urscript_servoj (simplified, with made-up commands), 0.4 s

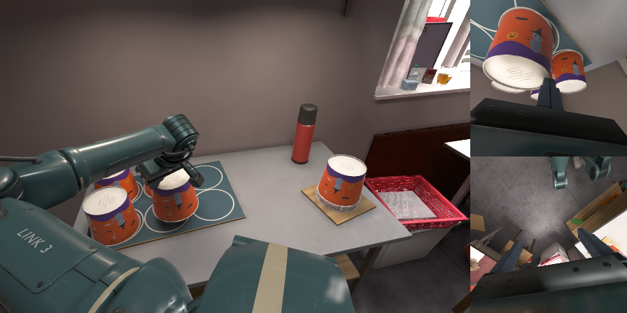R joints -7 128 28 125 -49 81 -136, 317 -269 1005, 0 0 -100, 0 100 0, 110. L joints 98 82 -106 105 -123 88 -90, 418 548 834, 12 52 -85, -91 39 12, 0. Torso joints 276. Base. Camera 7 215 1259, 79 23 -57, 28 -96 0
right: servoj([-0.1267, 2.2388, 0.4804, 2.1895, -0.8590, 1.4147, -2.3713])
right: rq_move(0)
left: servoj([1.7069, 1.4352, -1.8519, 1.8241, -2.1455, 1.5354, -1.5712])
left: rq_move(255)
set_torso([0.276])
set_base([0.000, 0.000, 0.0000])

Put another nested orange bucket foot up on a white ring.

left: servoj([1.6246, 1.4519, -1.8871, 1.7715, -2.1789, 1.4389, -1.5129])
left: rq_move(249)
set_base([0.000, 0.000, 0.0004])
